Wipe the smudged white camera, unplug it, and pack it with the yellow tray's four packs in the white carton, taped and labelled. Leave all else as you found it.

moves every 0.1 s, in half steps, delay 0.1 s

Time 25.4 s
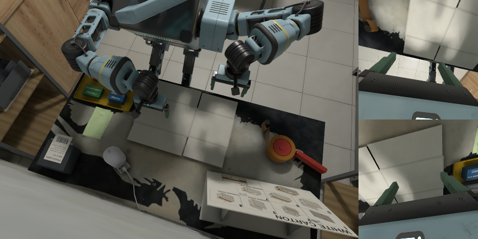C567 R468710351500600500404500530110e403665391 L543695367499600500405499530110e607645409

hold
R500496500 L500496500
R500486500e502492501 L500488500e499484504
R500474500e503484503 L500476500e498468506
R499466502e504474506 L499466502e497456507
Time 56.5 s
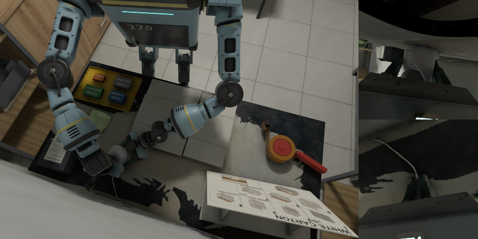C567 R428734296501600505406500535011e396651357 L430732309417541462542500409070e542683358

R501490498
R501480498
R501470498501502498500
R500468500
R497486501
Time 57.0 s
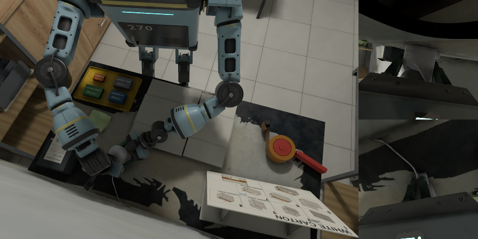C567 R428730296502600505407500536011e394648357 L430732309417540462542500409070e542684358

hold
hold
hold
hold
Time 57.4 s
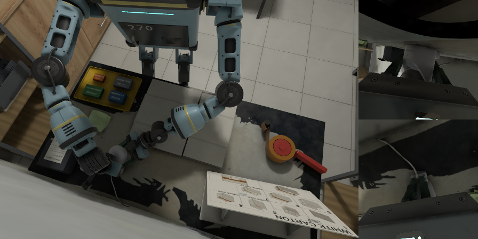C567 R428729296502600505407500536011e394648357 L430732309417540462542500409070e542684358

hold
hold
hold
hold
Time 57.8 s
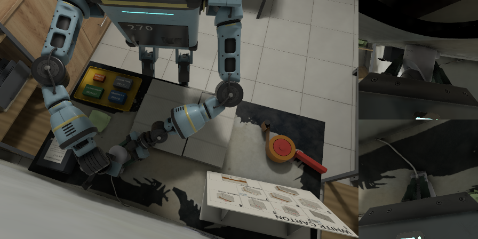C567 R428729296502600505407500536011e394648357 L430732309417540462542500409070e542684358

R500502496497500501500
R492506476490500504500
R484512459480500507500
R487522467483500506500
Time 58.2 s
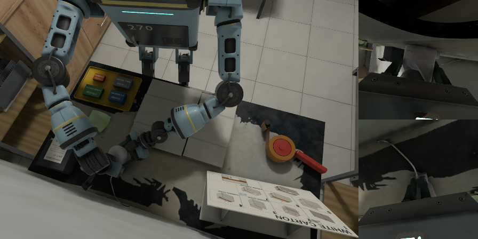C567 R427730292500600500407500536011e395648357 L430732309417540462542500409070e542684358

R491528484490500503500
R497530492
R499528497499500502517 L500508500501500498534
R501518498
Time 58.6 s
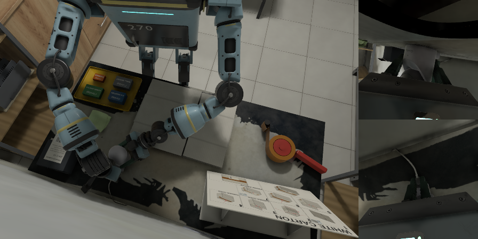C567 R425736289498600493407500536011e397652358 L430732309417540462542500409070e542684358

hold
R500500500
hold
hold
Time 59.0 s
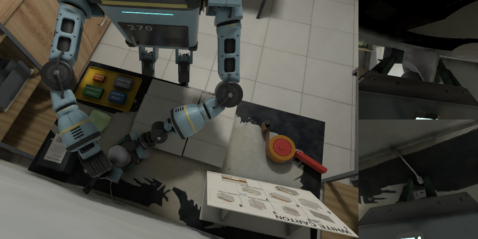C567 R425737289497600493407500536028e398653357 L430733309417541462542500409104e541684358

R500492500 L506496502
R498450499e478460496 L544476515504498501500
R496406500499498502497e461430495 L583454524510496502500
R488400508497484507497e455424499 L594434512523490501500
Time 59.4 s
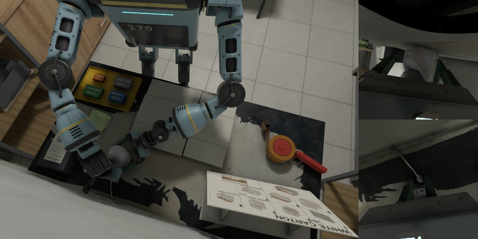C567 R425729288497600493406500535028e393645357 L436730311418542462543502410104e553682358

R474422518496468516500 L589424492539484500500
R457456522494454526500 L583422479547480501500e572388470
R452486524492444531500 L583422475551478501500e562378475
R460496525492442531500 L579428480554474500500
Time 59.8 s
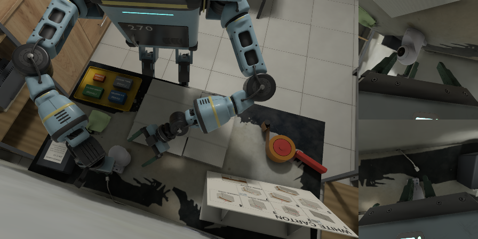C567 R418715292485598485401486509025e383633359 L456713309422551465554527420104e570659352

R464494526493442529500 L578432483556472501492e542380491
R469488529491440529500 L572446492556466501500e536402501
R475486531491438529500 L565462498558460499500
R486484535489438528500e454484525 L558478506558456499500
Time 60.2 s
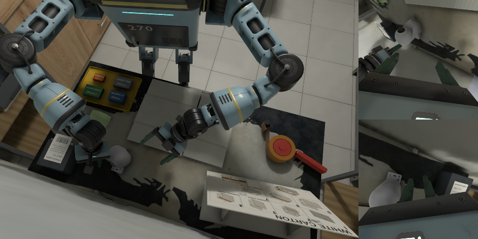C567 R412714298474592471411466472025e377627361 L471700306428562470567553447096e577642352

R493478538487438527500e450494528 L554486511556454499500
R502474544488436525500e449496531 L551490512555452498500
R511468547486436525500e447494535 L551490512553450497500
R522464554482438523500e449500536 L553492512552448495500
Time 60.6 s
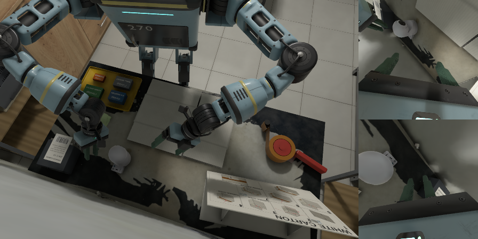C567 R410708308476581447448443436025e363624370 L484696308438575478576564507096e584635356

R531458562481436520500e448502540 L553492512548446493500
R538450571479436520500e448506544 L551492512546444492500
R544444578476440516500e447514548 L551490512544444492500
R532460554483460510500e463516535 L551488512542442491500
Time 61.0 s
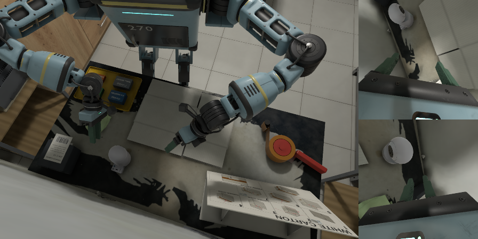C567 R418697323495568427492427432025e352625379 L496694311450585484564549559096e588629359

R512488520494484504500 L552494514540440490500
L554490511537438489500
L553492512536438486500
L552490514536438486500e507476509
